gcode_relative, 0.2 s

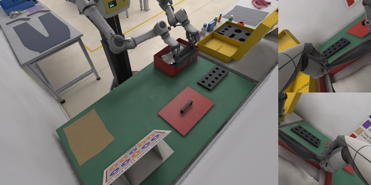R 613 129 988, 20 0 -98, 98 0 20, 0, tips 17 43 133, 26 57 135, 6 60 134, -11 47 60. L 615 323 986, 20 0 -98, -98 0 -20, 0, tips 18 -46 134, 26 -59 137, 6 -62 133, -11 -47 60. Base. Camera 1170 -618 1727, -52 33 -79, 65 75 -11

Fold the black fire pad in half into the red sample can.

T1 G91 G1 X-3.9 Y0.5 Z-1.1
T2 G91 G1 X-4.7 Y0.0 Z-1.3
